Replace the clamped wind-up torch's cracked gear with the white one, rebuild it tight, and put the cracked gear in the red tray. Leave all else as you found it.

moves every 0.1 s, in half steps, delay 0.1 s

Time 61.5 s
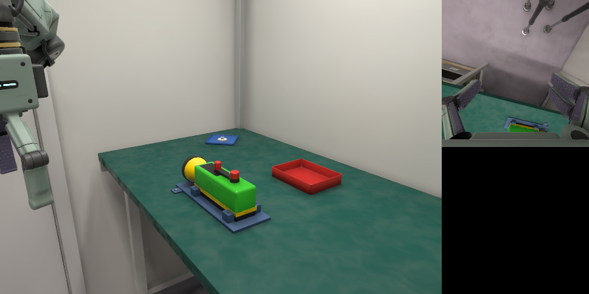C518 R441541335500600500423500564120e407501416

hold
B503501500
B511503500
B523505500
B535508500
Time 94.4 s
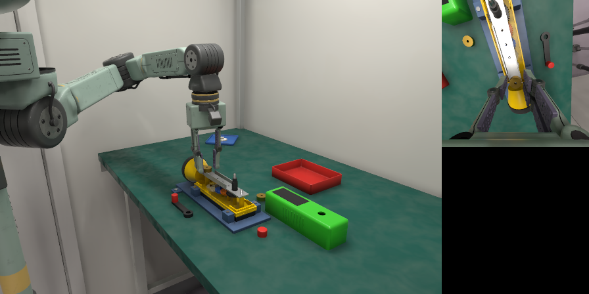C518 R490573439500600499405500468031e425523502

hold
R500502500500500500482
hold
hold
hold
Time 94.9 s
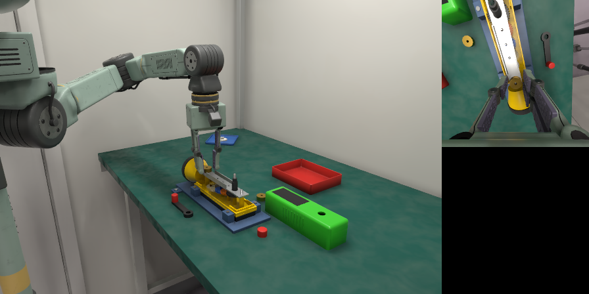C518 R490573439501600499405501468026e425523502

hold
hold
hold
hold
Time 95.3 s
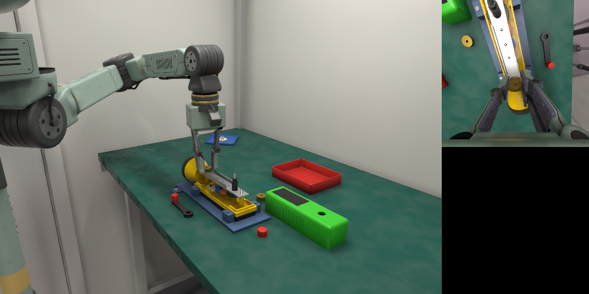C518 R490574439500600499405500468023e425523502

R502500501500476500500
R504500502500432500500e500484496
R505500504500400500500
R505500504500390500500
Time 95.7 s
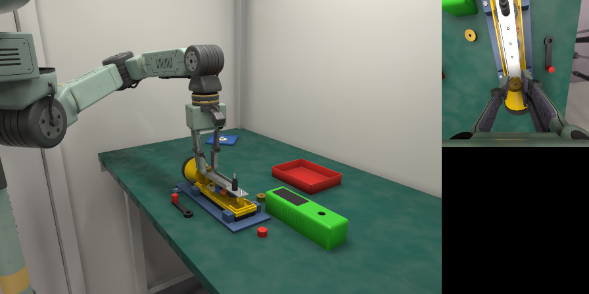C518 R490574439500600500414500449022e425521502

R502500505502390501500
R502500505502388501500
R501500503502438501510
R498500499500524500505
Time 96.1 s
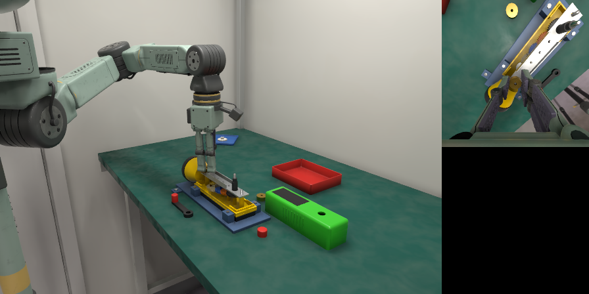C518 R491573440500600499476500403022e423514500

R498500495500590500500
R498502495501614498500
R503500493503592499500
R513500491502548501500
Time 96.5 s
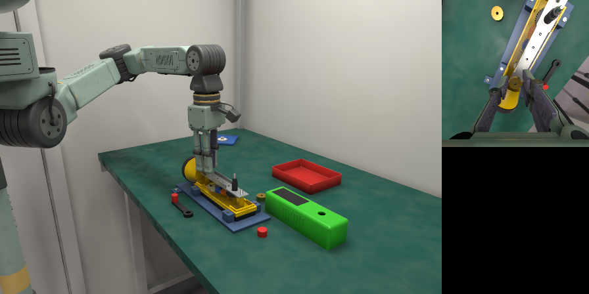C518 R491573439501600499431500428027e425519501

R513500486
R500500487
R483500503
R466500528
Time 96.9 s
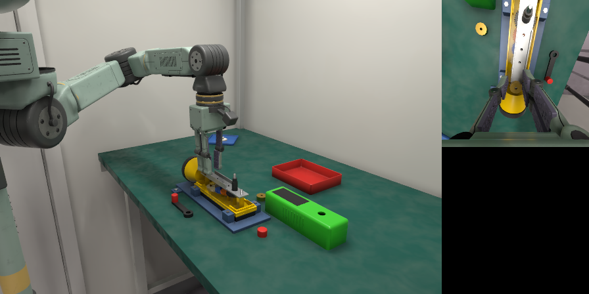C518 R492573437500600500423500436027e428519500

R470500539
R486500529
R512500503e512510499
R535500473e548504488
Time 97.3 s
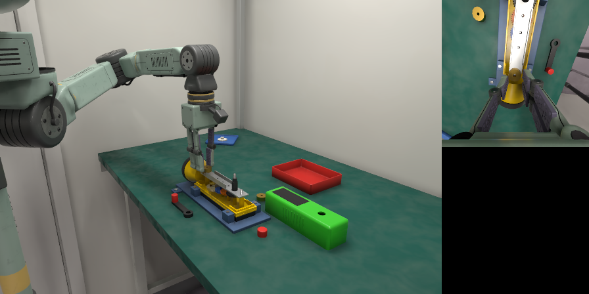C518 R488573443500600500423500436027e421521503

R532500462e551494482
R512500470
R487500498
R467500526
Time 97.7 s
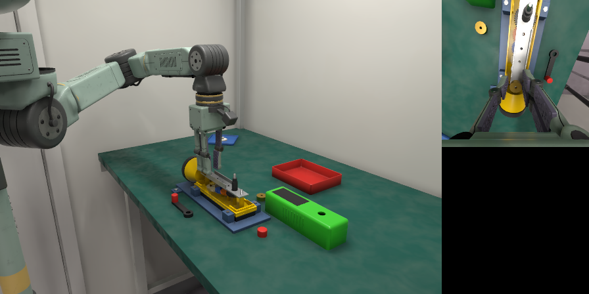C518 R492573437500600500423500436027e427520501

R470500539
R486500529
R512500503
R534500472
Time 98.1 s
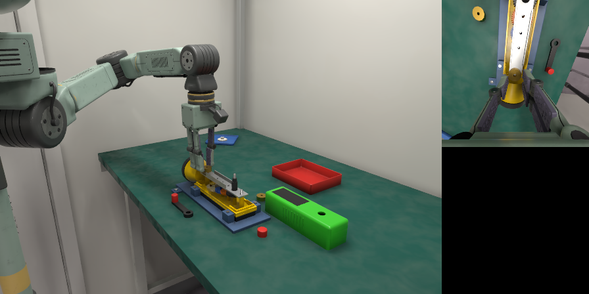C518 R487573443500600500423500436027e420521503

R532500460
R512500470
R487500498
R466500528
